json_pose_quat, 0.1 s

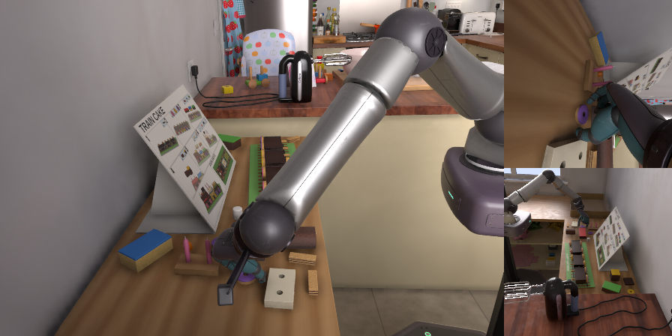R 542 294 15, -17 -47 -87, 94 -33 0, 36, tips 15 11 124, 15 82 125, 6 44 74, -10 40 66, -21 39 59. Base. Camera 355 858 494, 26 -88 -40, -96 -26 -4
{"arm": {"position": [0.542, 0.294, 0.015], "rotation": [0.148, 0.789, 0.558, -0.210], "gripper": 0.036, "thumb": [0.015, 0.011, 0.124], "index": [0.015, 0.082, 0.125], "middle": [0.006, 0.044, 0.074], "ring": [-0.010, 0.040, 0.066], "little": [-0.021, 0.039, 0.059]}, "base": [0.000, 0.000, 0.000]}

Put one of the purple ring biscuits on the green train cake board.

{"arm": {"gripper": 0.035, "thumb": [0.015, 0.014, 0.124], "index": [0.015, 0.079, 0.125]}}
